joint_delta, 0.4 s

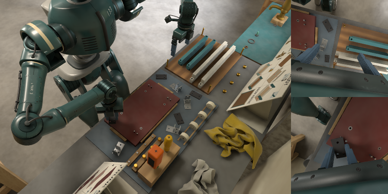R joints 79 46 -102 132 -110 80 -48, 301 -143 66, 0 0 -100, 69 72 0, 31. L joints 114 80 -110 130 96 -90 50, 327 314 199, 0 -1 -100, -1 100 -1, 110. Torso joints 405. Base. Camera 754 -457 963, -37 45 -81, 75 66 2

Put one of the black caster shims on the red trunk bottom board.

R476463525489494523828490 B500500500
